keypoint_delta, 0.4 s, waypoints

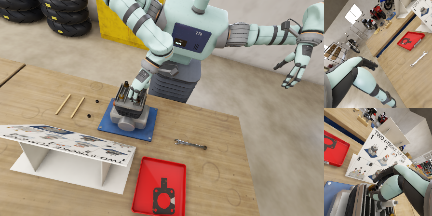R -1 437 357, -1 100 0, -64 0 -77, 22, tips 13 22 105, 20 57 106, 5 56 105. L 508 269 413, 0 100 0, 14 0 99, 81, tips 13 10 103, 18 -89 104, 3 -90 105. Base. Camera 665, 17 79 59, 98 -20 0

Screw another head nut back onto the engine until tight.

R496500497476499511530501500t500499499m500500500 L498500500501499500501499500 B501500500
